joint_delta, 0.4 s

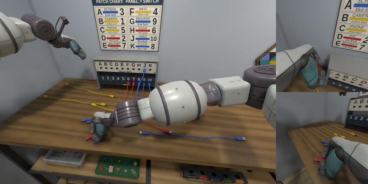R joints 125 31 -105 122 -136 40 -80, 597 173 0, -22 49 -84, 91 40 0, 2, tips 25 40 133, 28 71 136, 9 54 86. L joints 143 49 -102 81 -94 46 -112, 979 256 252, 19 -53 -83, -94 -34 -1, 14, tips 24 -34 133, 26 -82 135, 9 -54 93. Torso joints 291. Base. Head -5 34. Camera 263 -8 459, 83 -7 -56, -9 -100 0

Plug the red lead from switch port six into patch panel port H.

R551504517513571509483498t500504499i501496498m500500495 L497500499500499497501499t500500500i499500499m500500499 T504 B500500500 E500500
